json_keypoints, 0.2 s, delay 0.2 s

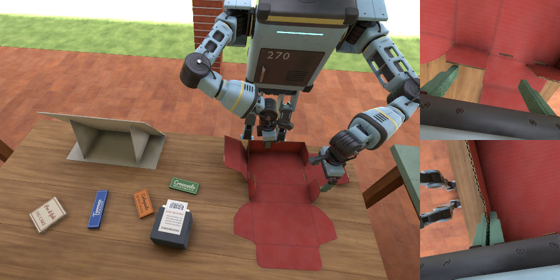R 382 -53 55, 2 18 -98, 100 7 4, 3. L 525 146 75, 0 0 -100, -100 -9 0, 110. Base. Camera 1016 -225 867, -61 -8 -79, -13 99 0
{"right": {"points": [379.7, -74.1, 173.2, 371.1, -53.4, 54.8, 393.7, -51.8, 55.6]}, "left": {"points": [525.2, 146.7, 194.8, 459.9, 140.6, 75.1, 589.4, 151.7, 74.6]}, "base": [0.0, 0.0, 0.000]}

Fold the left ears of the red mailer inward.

{"right": {"points": [380.6, -74.1, 163.6, 372.6, -53.9, 45.1, 392.6, -52.6, 45.7]}, "left": {"points": [529.0, 117.6, 190.2, 464.2, 111.5, 70.2, 593.8, 122.5, 70.2]}, "base": [0.0, -0.1, 0.000]}
